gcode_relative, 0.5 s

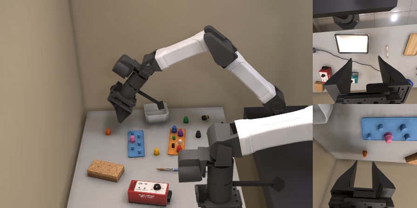R 625 -362 77, 61 -4 -79, 6 100 0, 42. L 306 302 190, 1 0 -100, -2 100 0, 75. Camera 469 1142 1044, 2 -85 -52, -100 0 -4

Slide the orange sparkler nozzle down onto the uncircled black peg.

T1 G91 G1 X33.3 Y-3.5 Z-25.4 A0.1 B-0.6 C-2.9 S42.4
